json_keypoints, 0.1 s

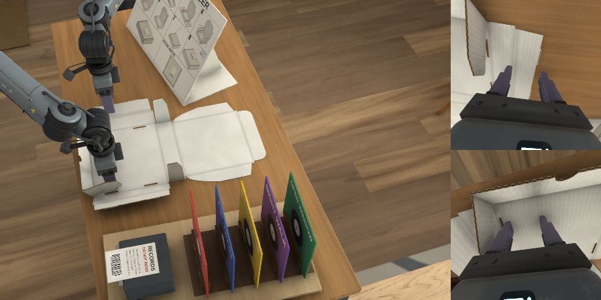R 323 -215 15, 0 0 -100, -90 44 0, 56. L 115 -80 37, 8 -4 -100, -87 48 -9, 56. Base. Camera 1112 -497 1181, -45 39 -80, 65 76 1
{"right": {"points": [322.4, -215.0, 134.8, 356.8, -231.7, 14.8, 288.3, -197.9, 14.7]}, "left": {"points": [105.8, -75.6, 156.7, 81.9, -61.9, 33.8, 148.3, -98.8, 40.5]}, "base": [0.0, 0.0, 0.000]}

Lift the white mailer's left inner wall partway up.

{"right": {"points": [320.4, -214.8, 124.8, 354.7, -231.3, 4.8, 286.0, -197.7, 4.9]}, "left": {"points": [106.9, -75.1, 136.9, 83.1, -61.9, 14.0, 149.4, -98.8, 20.8]}}
